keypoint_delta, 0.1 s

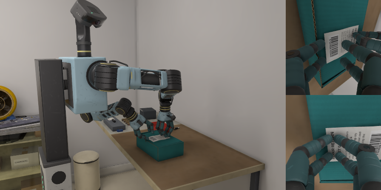R 122 449 1277, 1 100 0, -88 1 -48, 1, tips 19 -9 131, 19 8 131, -19 11 132, -19 -9 131. L 24 432 1231, 56 77 31, 67 -64 37, 27, tips 18 21 131, 19 -21 131, -19 -21 131, -19 21 131. Base. Camera 541, 0 17 98, 100 1 0

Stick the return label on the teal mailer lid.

R497504498495500497502500501t500504500i500496500m500493499r500505500 L473472552490515495479513489t500501500i500498500m500498500r500502500 B500500500
